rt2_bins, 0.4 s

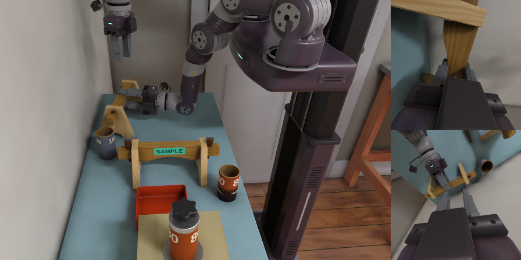R 482 -60 279, 0 0 -100, 45 89 0, 34. L 500 -125 99, 98 -20 1, -1 1 100, 38. Base. Camera 381 890 644, -11 -82 -56, -99 11 4

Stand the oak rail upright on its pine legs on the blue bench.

0 128 128 128 128 128 128 162 128 128 127 128 128 128 179 128 128 128
